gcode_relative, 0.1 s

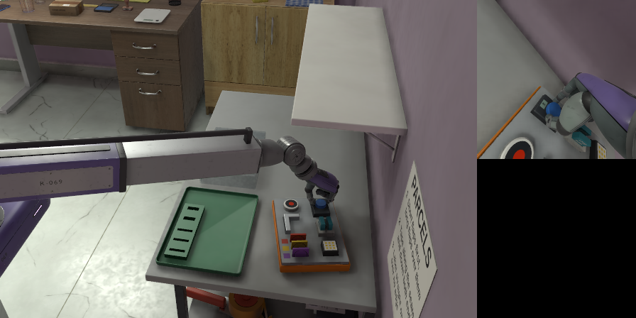R 842 423 64, 0 0 -100, 96 27 0, 9, tips 15 24 122, 15 65 123, 7 33 70, -7 29 64, -17 31 56. Base. Camera 752 -658 997, -12 80 -59, 99 15 0

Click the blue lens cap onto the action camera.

G91 G1 X0.0 Y0.0 Z0.0 A0.0 B0.0 C0.0 S12.7
M100 (thumb) -0.2 -2.3 0.2
M100 (index) -0.2 1.2 0.2
